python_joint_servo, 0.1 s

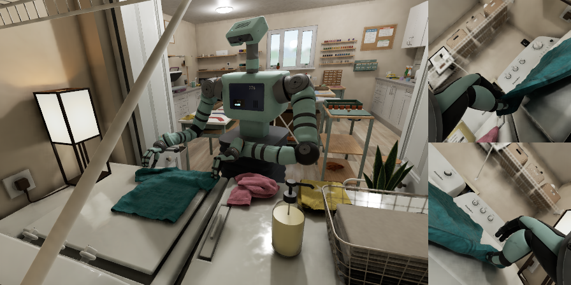R joints 0 27 -2 107 58 -24 -18, 503 -273 55, 68 22 -70, 67 21 72, 34, tips 13 16 104, 18 63 105, 3 63 105. L joints 41 27 -80 114 -3 -116 128, 430 37 55, 72 4 -70, -70 -1 -72, 0, tips 13 -33 106, 19 -42 105, 3 -40 106. Torso joints 342. Base. Camera 1013 470 470, -76 -55 -35, -57 82 -6
right.servo_j([-0.008, 0.467, -0.031, 1.865, 1.015, -0.417, -0.315])
right.gripper.move(0.034)
right.move_thumb(0.013, 0.016, 0.104)
right.move_index(0.018, 0.063, 0.105)
right.move_middle(0.003, 0.063, 0.105)
left.servo_j([0.709, 0.474, -1.399, 1.984, -0.059, -2.016, 2.243])
left.gripper.move(0.000)
left.move_thumb(0.013, -0.033, 0.106)
left.move_index(0.019, -0.042, 0.105)
left.move_middle(0.003, -0.040, 0.106)
torso.move(0.342)
base.move(0.000, 0.000, 0.000)

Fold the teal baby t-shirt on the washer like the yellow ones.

right.servo_j([-0.013, 0.469, -0.029, 1.872, 1.015, -0.419, -0.312])
right.move_index(0.018, 0.062, 0.105)
right.move_middle(0.004, 0.062, 0.105)
left.servo_j([0.707, 0.471, -1.401, 1.981, -0.062, -2.017, 2.244])
left.move_thumb(0.016, -0.061, 0.093)
left.move_index(0.015, -0.025, 0.098)
left.move_middle(0.004, -0.030, 0.101)
